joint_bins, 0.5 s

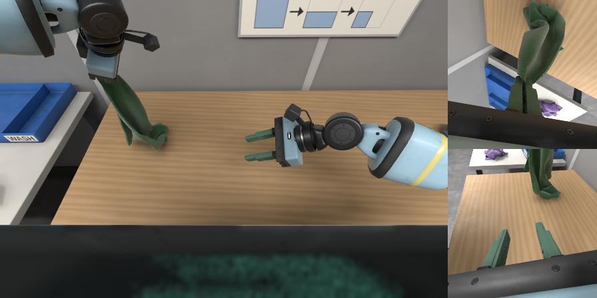R joints 63 51 -73 113 96 -35 -52, 422 -68 1010, 18 84 -51, 97 -6 24, 44. L joints 123 37 -114 99 77 -88 -25, 533 272 1144, 37 39 -84, -92 0 -40, 3. Torso joints 517. Base. Head 0 52. Camera 87 0 1434, 62 0 -79, 0 -100 0

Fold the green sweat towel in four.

98 128 150 124 175 143 91 101 153 109 140 131 159 93 137 5 126 128 128 128 128 128
